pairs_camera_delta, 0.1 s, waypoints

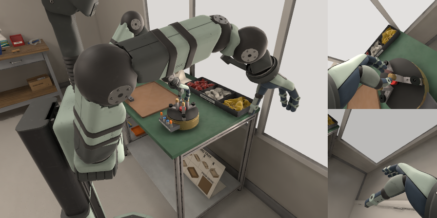R 269 -3 528, 7 84 54, 97 -19 16, 81, tips 13 -10 103, 18 89 104, 3 89 105, -11 90 102. L 111 -52 1148, 7 84 54, -75 40 -53, 24, tips 12 -21 104, 20 -58 105, 6 -57 105, -9 -34 55. Base. Camera 762, -7 -84 -54

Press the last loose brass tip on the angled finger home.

R: position x=+1 y=+0 z=+1 | L: position x=+2 y=-1 z=+2 rotation rx=+0.2 ry=-0.2 rz=-0.3 grip=+1 thumb thumb_x=+0 thumb_y=+0 thumb_z=+0 index index_x=+1 index_y=-1 index_z=+0 ring ring_x=+0 ring_y=+0 ring_z=+0 | base forward=+0 left=+0 turn_left=+0.0
